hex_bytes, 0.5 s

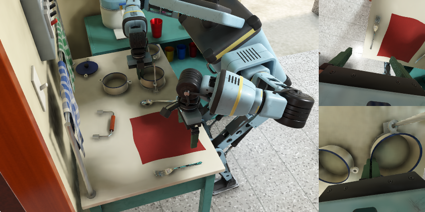R -123 968 1228, 0 100 0, 97 0 23, 3. L 69 801 712, 0 100 0, -28 0 96, 110. Base. Camera 1145, -2 69 72, 100 3 0

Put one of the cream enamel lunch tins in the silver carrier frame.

7FD804812800800800FEE800800800800800800000800800800
